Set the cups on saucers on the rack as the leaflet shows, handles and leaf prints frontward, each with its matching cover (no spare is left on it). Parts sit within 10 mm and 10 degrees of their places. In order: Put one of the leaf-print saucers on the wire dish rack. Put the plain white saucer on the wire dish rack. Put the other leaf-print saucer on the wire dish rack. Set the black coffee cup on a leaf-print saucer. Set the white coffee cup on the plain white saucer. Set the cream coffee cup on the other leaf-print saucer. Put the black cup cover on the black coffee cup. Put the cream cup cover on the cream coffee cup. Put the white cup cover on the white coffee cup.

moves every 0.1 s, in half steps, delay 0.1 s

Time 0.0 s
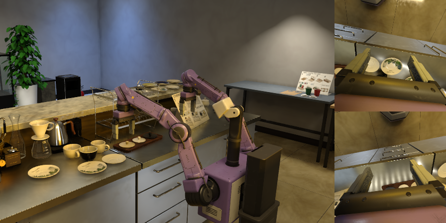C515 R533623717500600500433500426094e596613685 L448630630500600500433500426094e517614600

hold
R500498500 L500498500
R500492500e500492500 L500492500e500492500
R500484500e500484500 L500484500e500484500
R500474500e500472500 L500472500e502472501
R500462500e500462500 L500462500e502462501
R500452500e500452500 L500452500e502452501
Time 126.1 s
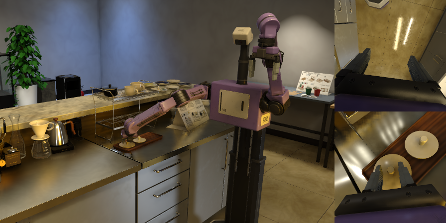C515 R438681747479571567595500530040e520597703 L601547588500600500574500433094e631531656

hold
hold
R500500500500500500460
hold
R500500500
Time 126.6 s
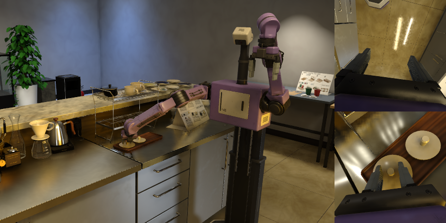C515 R438682748478571567595500530038e520598703 L601547588500600500574500433094e631531656

hold
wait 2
R500488500
R500472500
R500442500
R500414500
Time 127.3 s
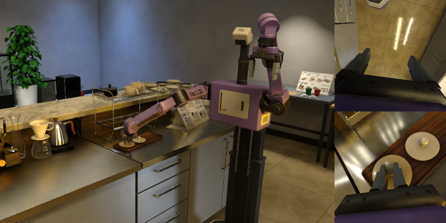C515 R438681748479571567595500530019e520597703 L601547588500600500574500433094e631531656

R501386503e522430490
R503368503e526424491
R503360509501502498500
R503356518500504500500
R504358528500506500500
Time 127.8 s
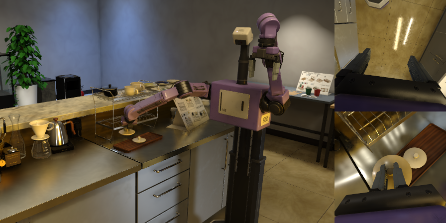C515 R438657749479571567595500530019e524583702 L601547588500600500574500433094e631531656

R503358537500506500500
R503358543501508498500e517428520
R504358545501508498500e514436521
R504360545500508500500
R505360544500508500500
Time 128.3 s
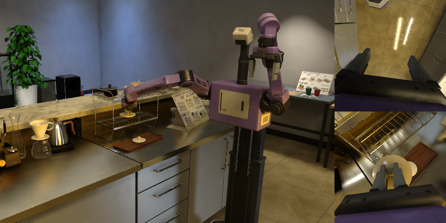C515 R438630756482571568597500526019e527568705 L601547588500600500574500433094e631531656

R504360545502508501500
R506362548502508501500
R506372554500508500500
R505382563500506500500e499456535
R506398575500506500500
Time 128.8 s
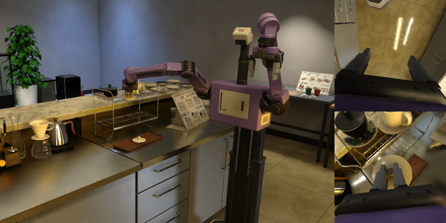C515 R439603765485571569598500521019e530556711 L601547588500600500574500433094e631531656

R506412586500508500500
R507428597502508501500
R509444610502508501500
R509460623502506501500
R511474631500506500500
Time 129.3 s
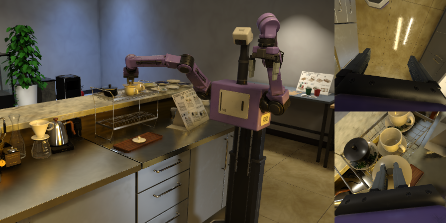C515 R440589781488571569599500517019e528549719 L601547588500600500574500433094e631531656

R510484640500506500500e469484557
R511490644500508500500
R510492646
R510492646502508501500
R510492646502506501500
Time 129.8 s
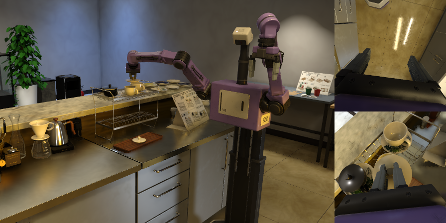C515 R442585810492572569599500512019e522545731 L601547588500600500574500433094e631531656

R510494646502508501500
R510492646
R511494644502506501500e465506590
R510494633501506503500e470510587
R509494618e475512580
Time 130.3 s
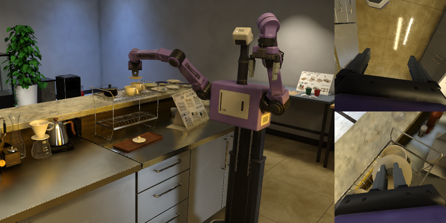C515 R444584839496571570600500507019e515544748 L601547588500600500574500433094e631531656

R507494590502504501500
R505494563
R502496534
hold
hold
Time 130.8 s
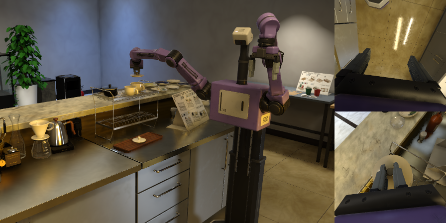C515 R445583854497571570600500505019e511546761 L601547588500600500574500433094e631531656

hold
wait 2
R502524501499502502500
R502546501
R504562499
R503564499
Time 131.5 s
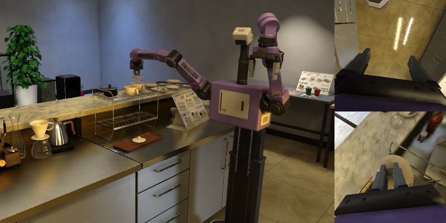C515 R445586854497571570600500504019e511546761 L601547588500600500574500433094e631531656

R501556498
R503546499
R502530501
R502520501
R501510498
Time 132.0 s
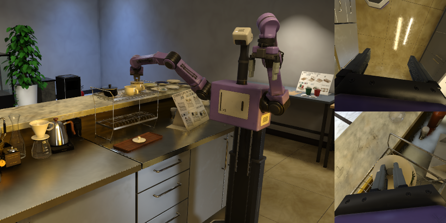C515 R446597854497571570600501504019e509548759 L601547588500600500574500433094e631531656

hold
hold
hold
hold
R500500500500500500521
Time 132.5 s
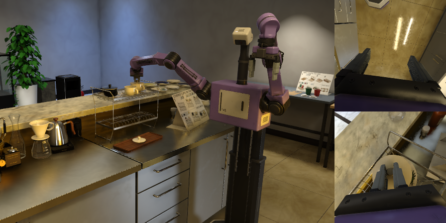C515 R446598854497571570600501504019e509549759 L601547588500600500574500433094e631531656

hold
hold
hold
R501494498
R501484496
R501464490
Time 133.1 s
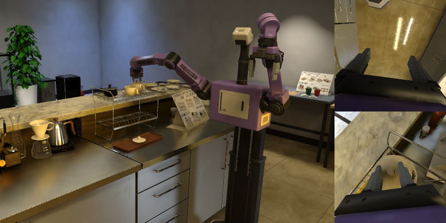C515 R446598854497571570600501504040e509549759 L601547588500600500574500433094e631531656

R502444482
R504432459e519480474
R505434430500502500500
R507450397500504500500
R509474373500506500500
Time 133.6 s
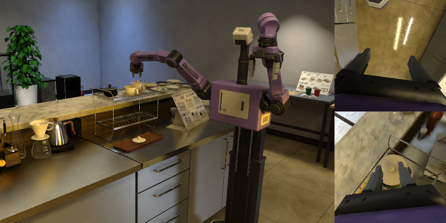C515 R446588847497571570600501503040e512546756 L601547588500600500574500433094e631531656

R511492359500508500500
R511504352500508500500
R513512353499508497500e533512403
R514520357499508497500
R513530366499510497500
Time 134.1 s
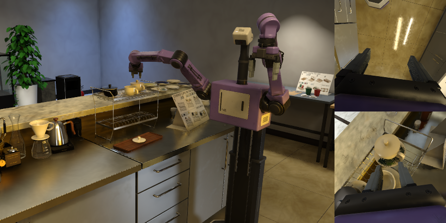C515 R448586820500571571600501499040e518545738 L601547588500600500574500433094e631531656

R512542376498510499500
R511556386498510499500
R512570397498508499500
R511584407498508499500
R511598420501508498500e504546447
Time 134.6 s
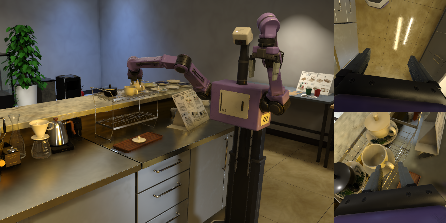C515 R450595797504571570600501493040e523549723 L601547588500600500574500433094e631531656

R511612432500510500500e496552453
R510624442500510500500e491556457
R510634449498508499500e486558464
R510640455498508499500
R509642457498508499500
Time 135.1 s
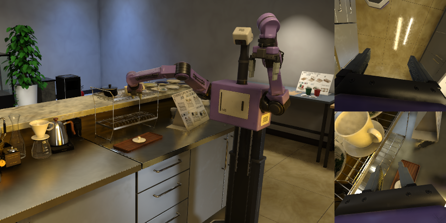C515 R452615785508571570599501488040e523559714 L601547588500600500574500433094e631531656

R509642459500508500500
R509642459500508500500e479570481
R511642459500508500500e478576483
R511644459498508499500e480578485
R511644457498508499500
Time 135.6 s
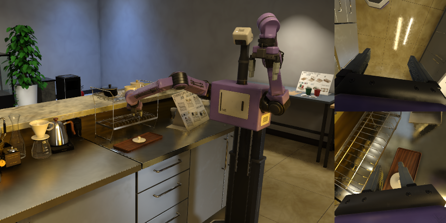C515 R454646776512570570598501482040e519572709 L601547588500600500574500433094e631531656

R509638457498506499500
R509626457
R506604460499504502500
R506580466
R503552476
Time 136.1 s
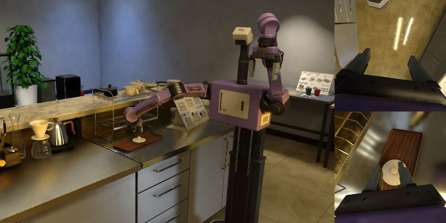C515 R455670768515571569598501478040e515587708 L601547588500600500574500433094e631531656

R502528486498500499500
hold
hold
hold
hold
R503506505
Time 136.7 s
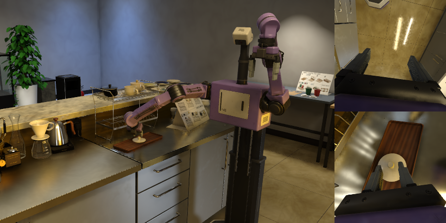C515 R455676765515571569598500478040e514590708 L601547588500600500574500433094e631531656

R503512511
R507520519e501520498
R507526523502498501500e498524499
R507526525
R505524525
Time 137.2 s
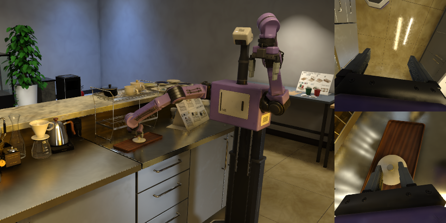C515 R456679768515571569598500478040e514593708 L601547588500600500574500433094e631531656

R504520520500500500500
R504514514
R502508507
hold
hold
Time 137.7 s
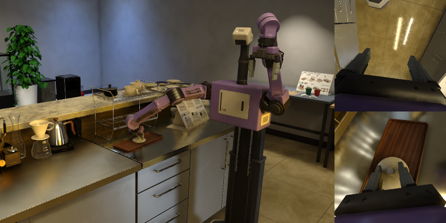C515 R457682771515571569598500479040e513595709 L601547588500600500574500433094e631531656

R500500500500500500460
hold
hold
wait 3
R499488502
R499472502
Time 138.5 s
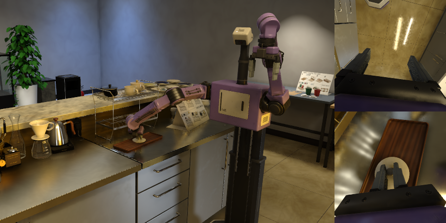C515 R457682771515571569598500479019e513595709 L601547588500600500574500433094e631531656

R500444500
R502416501
R502388501e523434488
R502370501e528424490
R499360504500498500500e532420493
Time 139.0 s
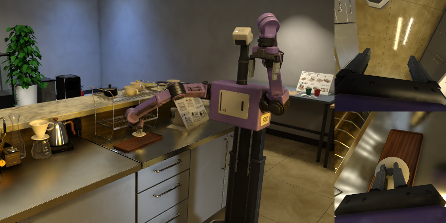C515 R457671771514571569598501479019e515587708 L601547588500600500574500433094e631531656

R498356508e532420498
R496356513500494500500e531424501
R493356517503492499500
R491356520503492499500
R491354520502490501500
